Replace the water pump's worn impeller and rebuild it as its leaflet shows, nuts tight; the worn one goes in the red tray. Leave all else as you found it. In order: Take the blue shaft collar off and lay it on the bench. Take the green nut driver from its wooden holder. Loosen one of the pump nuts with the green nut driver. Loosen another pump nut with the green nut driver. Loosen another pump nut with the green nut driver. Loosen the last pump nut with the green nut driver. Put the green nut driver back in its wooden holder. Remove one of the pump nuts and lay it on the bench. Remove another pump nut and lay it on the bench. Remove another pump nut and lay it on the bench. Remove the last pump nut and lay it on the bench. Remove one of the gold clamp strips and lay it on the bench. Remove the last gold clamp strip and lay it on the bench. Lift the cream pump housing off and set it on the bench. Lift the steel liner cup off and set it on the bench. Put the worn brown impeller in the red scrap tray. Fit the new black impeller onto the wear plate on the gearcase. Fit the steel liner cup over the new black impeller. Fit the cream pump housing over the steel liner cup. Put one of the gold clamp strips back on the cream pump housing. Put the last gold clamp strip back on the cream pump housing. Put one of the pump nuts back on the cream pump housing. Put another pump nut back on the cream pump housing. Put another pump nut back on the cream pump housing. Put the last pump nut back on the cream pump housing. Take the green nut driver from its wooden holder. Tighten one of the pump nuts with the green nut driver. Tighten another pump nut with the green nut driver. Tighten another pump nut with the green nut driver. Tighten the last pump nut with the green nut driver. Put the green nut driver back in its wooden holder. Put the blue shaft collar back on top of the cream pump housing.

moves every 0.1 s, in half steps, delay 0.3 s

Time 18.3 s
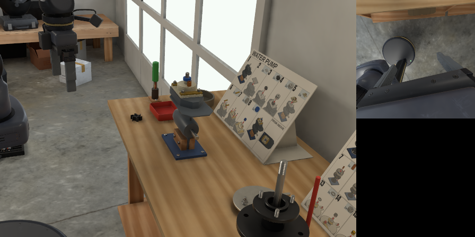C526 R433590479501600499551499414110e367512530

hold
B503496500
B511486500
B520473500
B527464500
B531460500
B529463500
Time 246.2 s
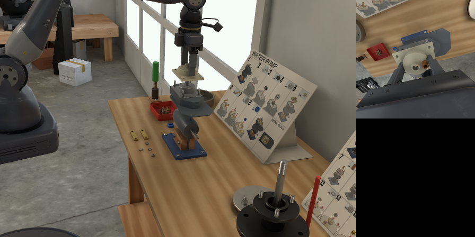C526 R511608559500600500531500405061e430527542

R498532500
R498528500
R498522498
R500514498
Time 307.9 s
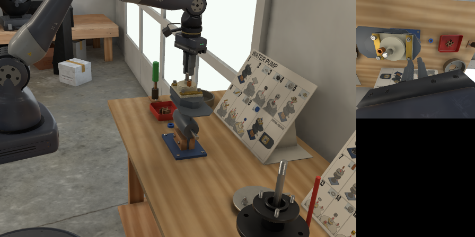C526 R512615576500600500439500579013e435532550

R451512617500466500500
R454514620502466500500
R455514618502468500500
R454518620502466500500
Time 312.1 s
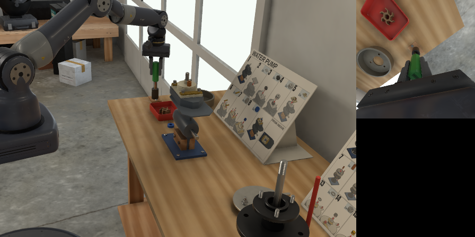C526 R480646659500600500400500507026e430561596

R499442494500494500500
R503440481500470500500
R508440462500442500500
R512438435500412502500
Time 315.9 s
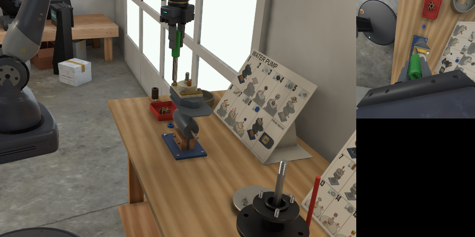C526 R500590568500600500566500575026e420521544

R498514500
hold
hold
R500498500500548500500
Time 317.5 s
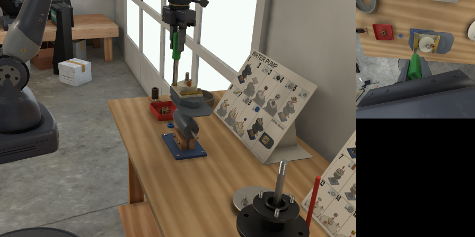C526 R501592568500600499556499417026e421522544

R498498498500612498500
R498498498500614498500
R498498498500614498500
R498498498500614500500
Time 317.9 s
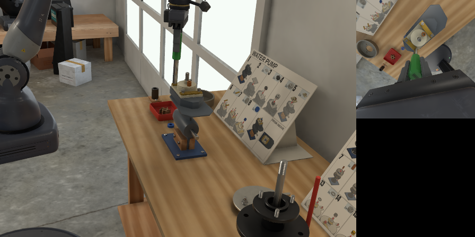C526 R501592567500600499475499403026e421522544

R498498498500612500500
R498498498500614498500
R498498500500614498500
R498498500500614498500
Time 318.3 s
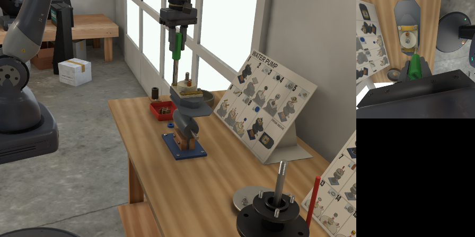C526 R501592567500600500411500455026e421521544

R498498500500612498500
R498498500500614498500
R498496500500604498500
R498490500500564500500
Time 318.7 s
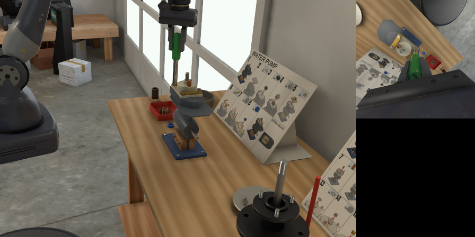C526 R501592567500600500407500537026e420521544

R500484500502510500500
R500486498502450500500
R499494496502406500500
R500498498500386500500
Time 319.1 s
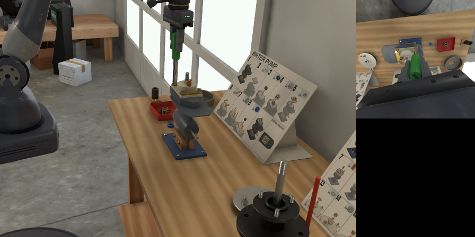C526 R501592567500600500452500588026e420521544

R500498498500384500500
R500498500502382500500
R500498498502382502500
R500498498500382502500
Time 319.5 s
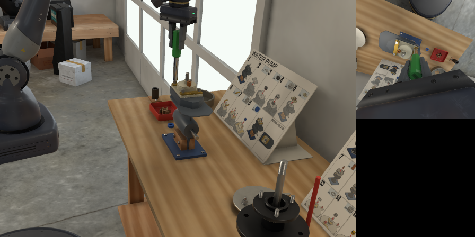C526 R501590567500600500418500558026e420521543

R500498500500382500500
R500498502502382500500
R500498500502382500500
R500498500502382500500
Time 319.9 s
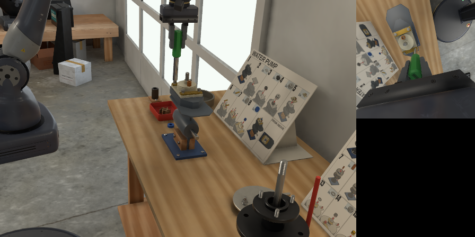C526 R501590567500600500407500463026e421521544

R498498500500382500500
R498498500500382500500
R498498500500384502500
R498498500500384502500
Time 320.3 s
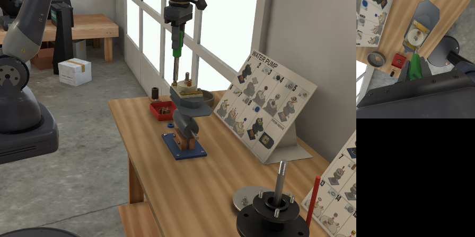C526 R502590568500600500469500405026e421521544

R496498501502382500500
R496498499502382500500
R498498498500380500500
R498498498500382500500
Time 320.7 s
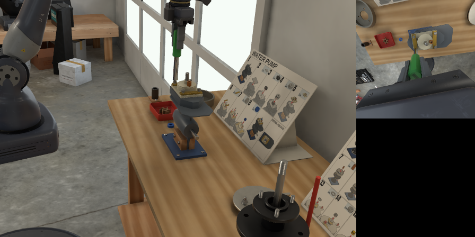C526 R502590568500600500554500416026e421521544

R496498499502382500500
R496498499502380500500
R498498498500384500500
R498498498500382500500
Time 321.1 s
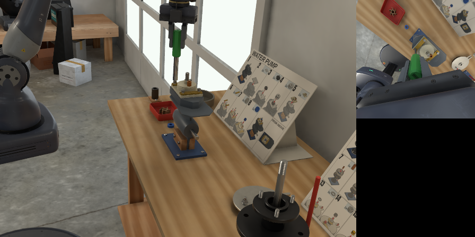C526 R501590568500600500599500487026e420521544

R498498498500392502500
R498498498500430500500
R500498498500474500500
hold
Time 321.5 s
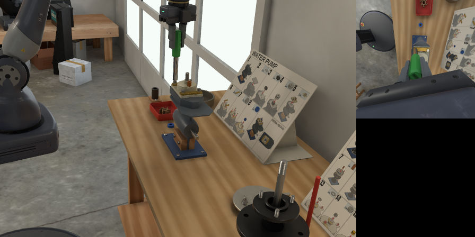C526 R501590568500600500573500569026e420521544

hold
R498502498502500500500
R498504500
R498506500
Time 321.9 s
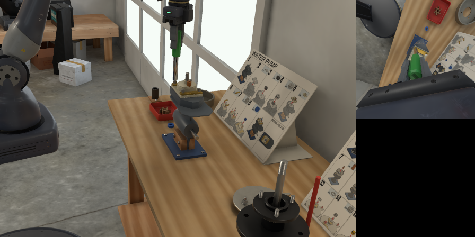C526 R501590568500600500548501588026e420521544

R498510498500508500500
R498510498500548500500
R500510498498594500500
R500510498498614502500
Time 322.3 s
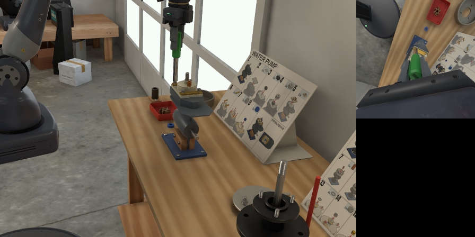C526 R501591568500600500548500588026e420521544

R500510498498618502500
R498510498498620500500
R498510500498622500500
R500510498500620502500
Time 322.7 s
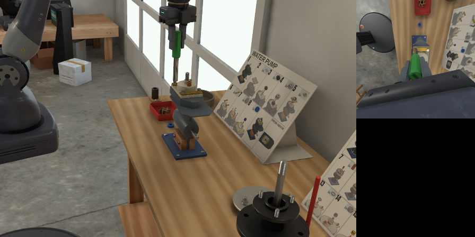C526 R501591568501600500587499549026e420521544

R500510498500620502500
R498510498500618502500
R498510500500620500500
R498510500500622500500
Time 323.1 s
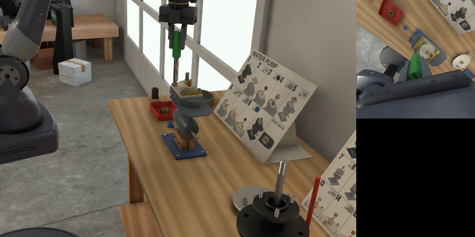C526 R501591568501600500593499462026e420521544

R498510500500620502500
R500510500502620500500
R498510500502618500500
R498510500502620500500
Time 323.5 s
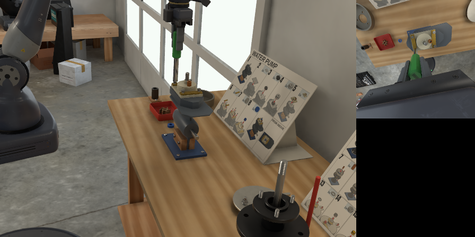C526 R501591567501600499529499404026e420521544

R500510500502620500500
R500510500502620500500
R500510500500620498500
R498510500500620498500
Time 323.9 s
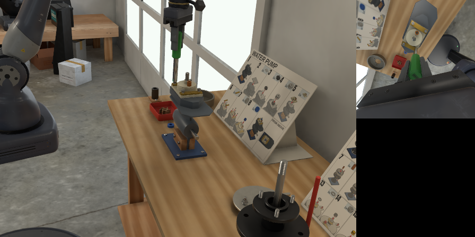C526 R501591567500600499445499417026e421521544

R498510500500622498500
R500510500500620498500
R500510500500620498500
R500510500498620498500
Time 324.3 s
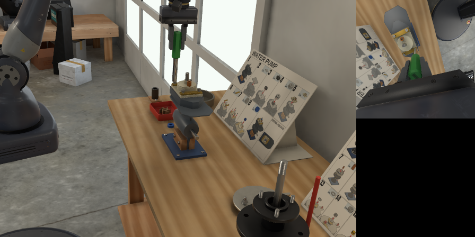C526 R501591567499600500400499490026e420521544

R500508500498612498500
R500502500498566500500
R500496498500512500500
R500494498500452500500
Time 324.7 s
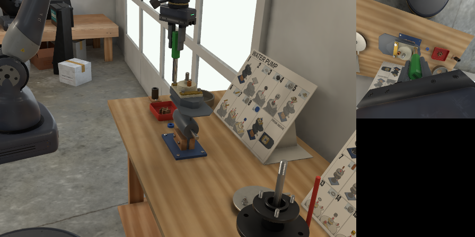C526 R500591567500600500430500571026e420521543

R500494498500406500500
R500496498502386500500
R500498498502384500500
R500498498502382500500
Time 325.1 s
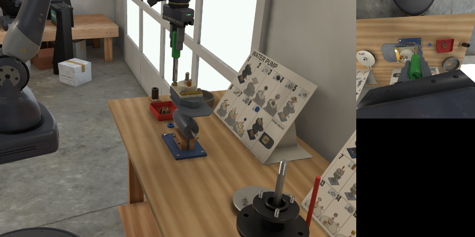C526 R501591567500600500439500580026e420521544

R500498500500382500500
R502498500500382500500
R500498500502382502500
R500498498502382502500
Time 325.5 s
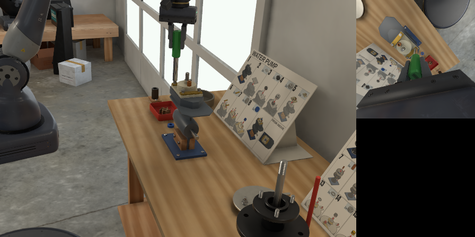C526 R501590567500600500400500506026e420521543

R500498498502382500500
R500498500500382500500
R498498502500382500500
R498500502500382500500
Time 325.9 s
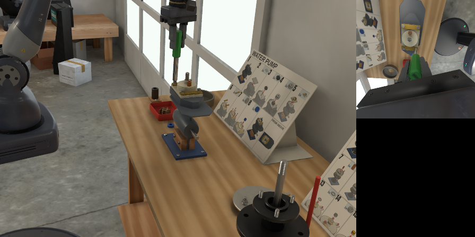C526 R501590567500600500432500427026e420521544

R498498500502382502500
R498498498502382502500
R498498498500382500500
R498498500500384500500
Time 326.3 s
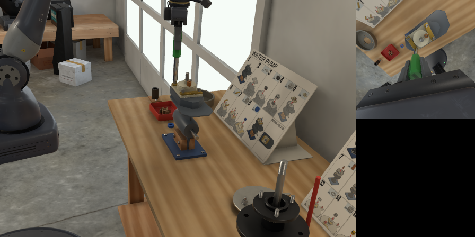C526 R501590568500600500513500401026e420521544

R498498500502384500500
R498500498502382500500
R496498499500382500500
R496498499500382500500
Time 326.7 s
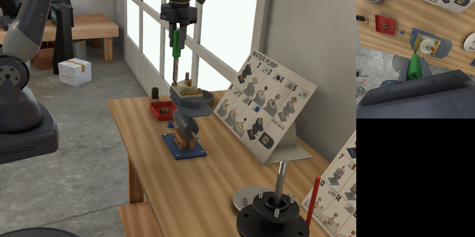C526 R501590568500600500584500446026e420521544

R498498498502382500500
R497498496502380502500
R498498498500390500500
R498498498500432500500
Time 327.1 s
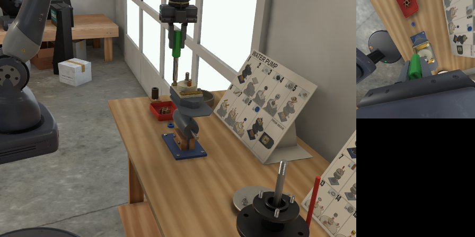C526 R501590568500600500595500531026e420521544

R498498498500476500500
hold
hold
R498500500
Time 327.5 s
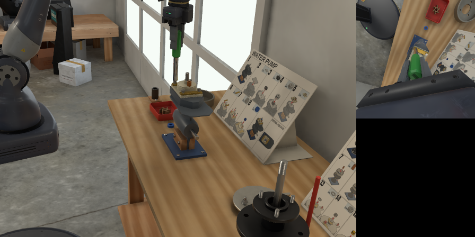C526 R501590568500600500550500587026e420521544

R498504500
R498508498500498500500
R498510498500506500500
R498506500500550500500
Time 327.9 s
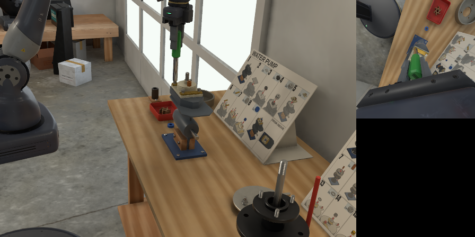C526 R501591568500600500548500588026e420521544

R500500500500594500500
R500498500500612500500
R500498500500618500500
R500498500500620500500
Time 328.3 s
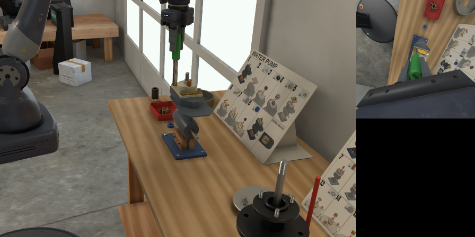C526 R501592568500600499568500573026e420521544

R500498500500616500500
R500498498500616500500
R500498498500618498500
R500498498500620498500
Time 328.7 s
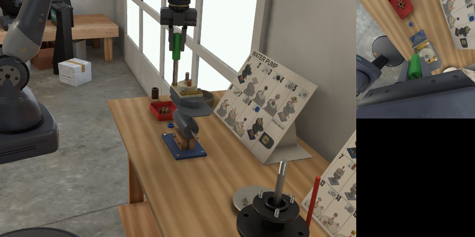C526 R501592568500600500600500494026e421521544

R500498498500618500500
R500498498500620500500
R498498498500620500500
R498498498500618498500
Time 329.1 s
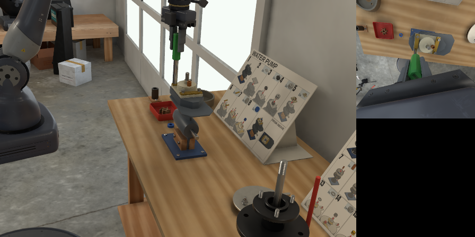C526 R501593568500600500559500419026e421521544

R498498498500616500500
R498498498500618500500
R498498498500618500500
R498498498500620500500
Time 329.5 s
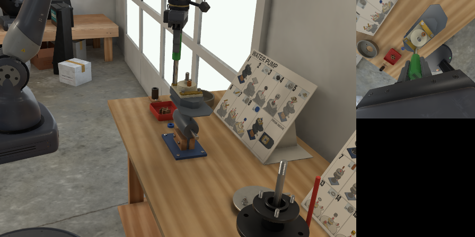C526 R501593567500600500474500403026e421521544

R498498498500618500500
R498498498500620500500
R496498501500616500500
R496498501500616500500
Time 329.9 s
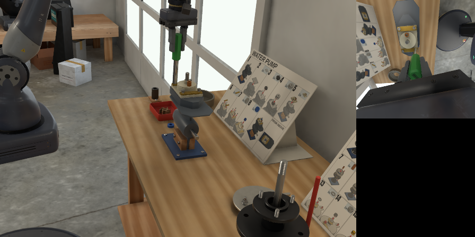C526 R501593567500600500409500459026e421521544

R496498501498620500500
R496498501500618500500
R496498501500610500500
R498490500500566500500
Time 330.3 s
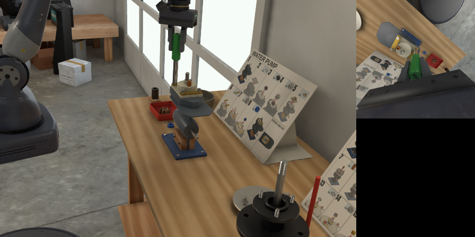C526 R501593567500600500410500544026e420521543

R498484500500510500500
R498486498502450500500
R500492498502406500500
R502498498500386500500
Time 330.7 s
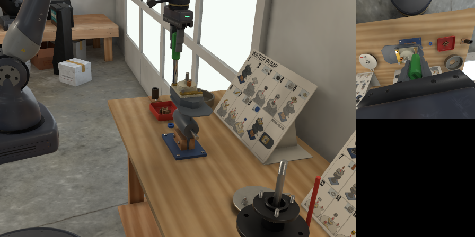C526 R501592567500600500452500588026e420521544

R500500498500382500500
R500498498500384502500
R500498498502382502500
R500498498502382500500
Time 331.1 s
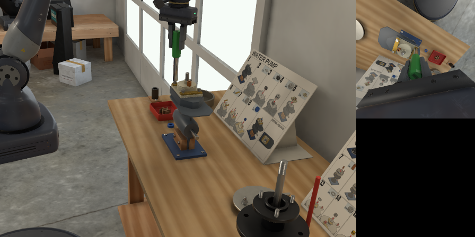C526 R501591567500600500407500538026e420521543

R500498500502384500500
R500498500500382500500
R500498500500382500500
R498498500500380500500
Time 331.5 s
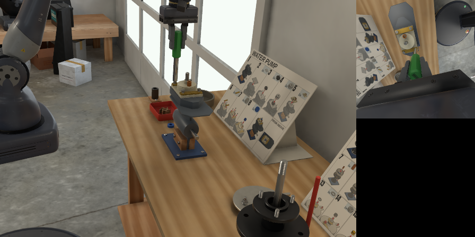C526 R501590567500600500412500453026e420521543

R498498500502382502500
R498498500502384502500
R500498500500382500500
R498498500500382500500
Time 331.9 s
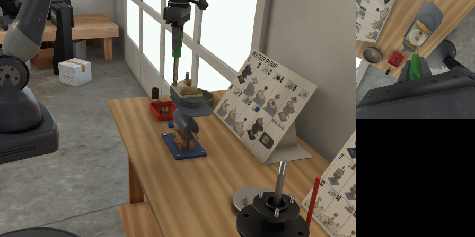C526 R501591568500600500480500402026e420521544

R498498500500382500500
R498498498502380500500
R496498499502382500500
R496498499500382502500
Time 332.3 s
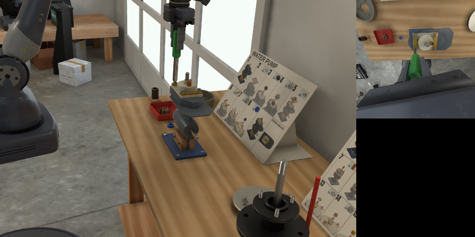C526 R501590568500600500563500422026e420521544

R498498500500382502500
R498498498502382500500
R498498498502384500500
R498498498502382500500
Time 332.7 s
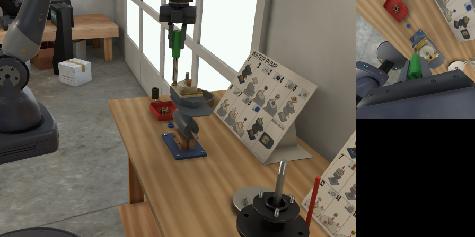C526 R501590568500600500600500500026e420521544

R498498498500390500500
R497498496500432500500
R498498498500474500500
hold
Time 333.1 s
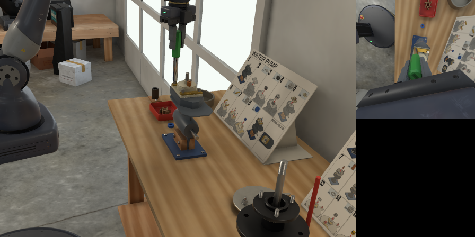C526 R501591568500600500565500576026e420521544

hold
R498500498
R498504498
R498508498
R498510500500506500500
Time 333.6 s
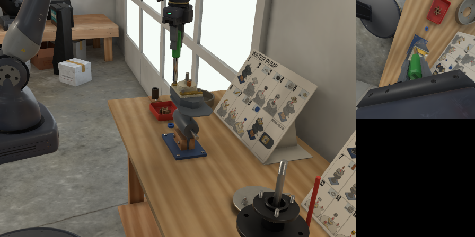C526 R501591568500600500548500588026e420521544

R498506500500546500500
R500500500500590500500
R500498500500612500500
R500498500500612500500
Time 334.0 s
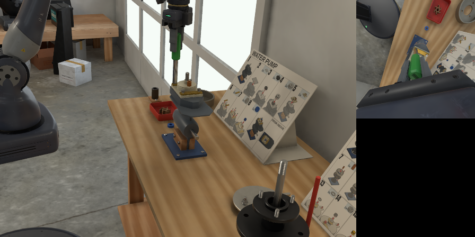C526 R501593568500600499553500585026e420521544

R500498500500612500500
R500498500500614500500
R500498498500614500500
R500498498500614500500
